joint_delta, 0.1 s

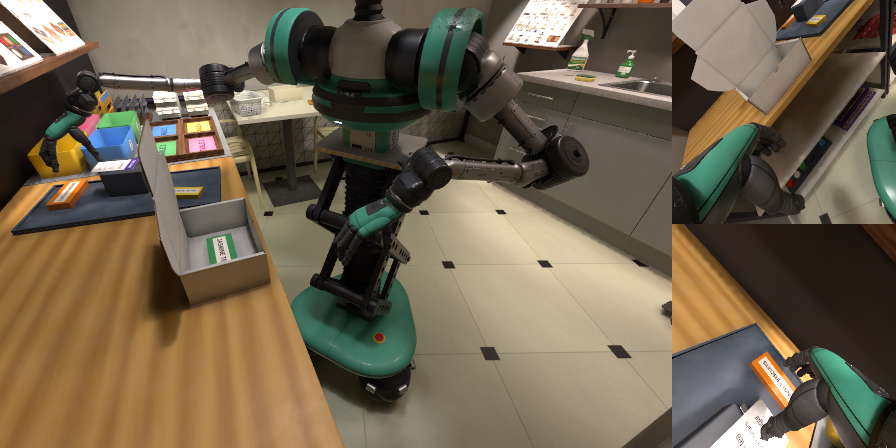R joints 15 68 9 67 64 -63 -3, 465 -679 935, -3 0 -100, 93 -37 -3, 89, tips 15 -4 125, 21 101 126, 4 100 125, -12 98 122, -28 99 105. L joints -11 53 -7 139 57 -65 -15, 323 162 868, 1 1 -100, -57 82 0, 73, tips 15 -3 125, 21 -90 126, 4 -90 126, -13 -91 122, -27 -92 108. Torso joints 279. Base. Camera 794 375 1291, -71 -43 -57, -52 86 0

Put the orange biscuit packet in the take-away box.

R697464358387383509591496t500501499i500496499m500495500r500497500l500498501 L500500500500501500500500t500500500i500500500m500500500r500500500l500500500 B500500500
